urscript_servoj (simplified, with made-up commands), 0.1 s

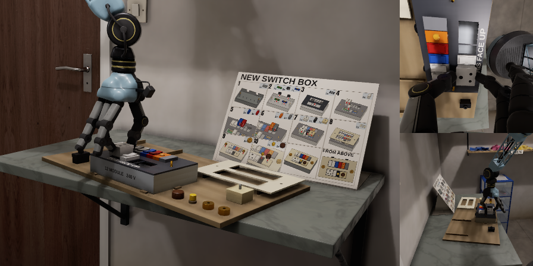R joints -5 41 -36 115 38 38 136, 591 -238 99, -3 0 -100, -98 22 3, 39, tips 0 -33 175, 30 95 176, 0 29 178, -30 101 174. Torso joints 529. Camera -355 -970 374, 86 46 -20, 48 -88 4
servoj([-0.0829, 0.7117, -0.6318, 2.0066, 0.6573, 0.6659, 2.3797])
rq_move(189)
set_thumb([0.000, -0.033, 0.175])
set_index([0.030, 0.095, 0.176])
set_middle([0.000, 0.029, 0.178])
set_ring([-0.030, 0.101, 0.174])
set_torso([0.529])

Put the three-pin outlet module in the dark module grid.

servoj([-0.0783, 0.7183, -0.6245, 2.0089, 0.6664, 0.6526, 2.3736])
rq_move(213)
set_thumb([0.000, -0.023, 0.172])
set_index([0.030, 0.096, 0.176])
set_middle([0.000, 0.012, 0.173])
set_ring([-0.030, 0.107, 0.170])
